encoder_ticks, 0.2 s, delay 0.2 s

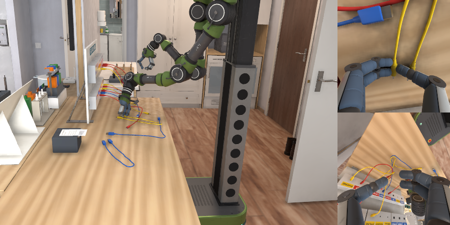R joints 34 -6 136 11 -87 -163, 420 -368 1035, 22 27 -94, -76 65 0, 21, tips 0 -20 129, 12 19 130, -12 18 130. L joints -36 26 56 -40 -87 -72, 557 -38 800, 9 -4 -100, 42 91 0, 6, tips 0 12 128, 12 -10 130, -12 -11 130. Torso joints 688. Base. Camera 529 1759 1429, -13 -94 -31, -99 12 5
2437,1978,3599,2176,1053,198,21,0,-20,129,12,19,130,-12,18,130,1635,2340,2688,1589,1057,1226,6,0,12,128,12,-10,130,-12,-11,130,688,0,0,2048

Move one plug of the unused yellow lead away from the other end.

2437,1978,3600,2176,1052,198,21,0,-19,129,12,19,130,-12,18,131,1634,2328,2740,1591,1025,1200,0,0,9,126,12,-8,129,-12,-7,129,688,0,0,2048
